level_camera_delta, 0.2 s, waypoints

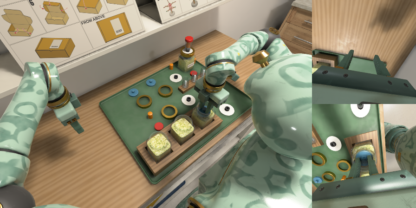R 173 531 388, 0 100 0, 59 0 -81, 21. L -295 482 300, -1 100 -1, -59 0 81, 60. Base. Camera 662, -3 79 61, 100 4 0

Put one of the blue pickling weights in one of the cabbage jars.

R500500500500500500505 L500500500500500500500 B500500501
